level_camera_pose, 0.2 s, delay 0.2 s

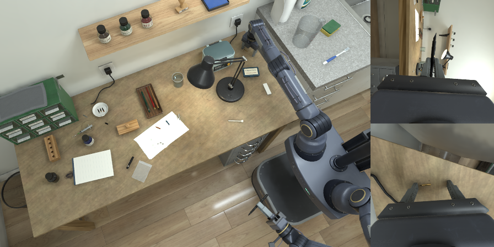R 373 1416 1080, 0 100 0, 71 0 -70, 75. L 308 1263 123, -68 0 73, 0 -100 0, 9. Base. Camera 1416, -2 92 38, 100 2 0
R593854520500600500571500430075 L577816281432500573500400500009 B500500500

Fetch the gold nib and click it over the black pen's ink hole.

R593854520500600500571500430035 L577816281432500573500400500000
